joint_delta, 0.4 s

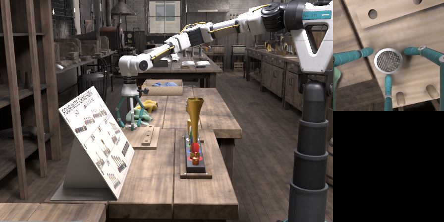R joints 53 72 -71 71 85 -71 3, 475 -675 28, 0 1 -100, 100 -9 0, 69, tips 0 -41 200, 36 21 200, -35 20 200. Torso joints 484. Base. Camera 1578 600 471, -71 -67 -22, -69 73 -1

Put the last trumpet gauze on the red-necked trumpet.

R499500500500499503501491t500505500i496497500m504498500 B500500500
